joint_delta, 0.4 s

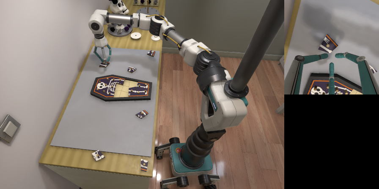R joints 97 65 -86 60 -92 96 13, 593 -539 68, -1 1 -100, -95 31 1, 26, tips 0 -19 199, 17 10 200, -17 10 199. Torso joints 290. Base. Camera 404 399 920, -4 -59 -80, -100 8 -1

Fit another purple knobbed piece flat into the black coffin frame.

R485472499411488471358499t500500499i499499499m500500500 B500500500
